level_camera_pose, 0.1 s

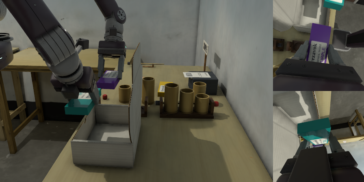R -149 280 659, 8 79 61, -99 1 12, 61. L -96 282 873, -7 85 -53, -99 0 13, 60. Base. Camera 1232, 0 37 93, 100 0 0
R463570415508579561401501512061 L476571468493585447401500513060 B500500500

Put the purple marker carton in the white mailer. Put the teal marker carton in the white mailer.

R469575416508579561401501511051 L476570468493585447401500513051
